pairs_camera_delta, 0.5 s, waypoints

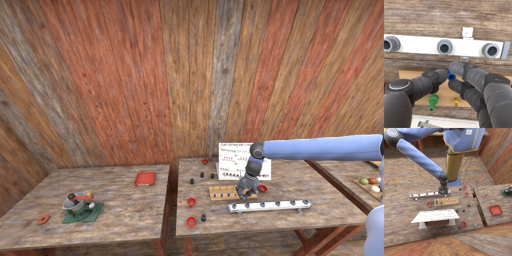R 340 434 827, 1 87 50, -100 3 -4, 1, tips 0 -12 177, 15 11 178, -15 11 178. Base. Camera 887, 0 -87 -50

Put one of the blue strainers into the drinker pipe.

position x=+18 y=+9 z=-42 rotation rx=-0.4 ry=+0.1 rz=-0.1 grip=-1 thumb thumb_x=+0 thumb_y=+1 thumb_z=+0 index index_x=+0 index_y=-1 index_z=+0 middle middle_x=+0 middle_y=-1 middle_z=+0 | base forward=+0 left=+0 turn_left=+0.1
